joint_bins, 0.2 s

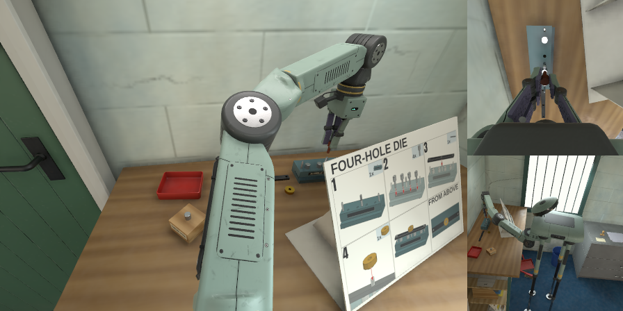R joints -2 117 94 57 65 101 -154, 770 -295 1027, 0 0 -100, -99 -13 0, 13. Torso joints 608. Base. Camera 243 0 1353, 81 1 -59, 1 -100 0

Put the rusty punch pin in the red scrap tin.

99 134 120 160 127 124 126 0 127 128 128 128
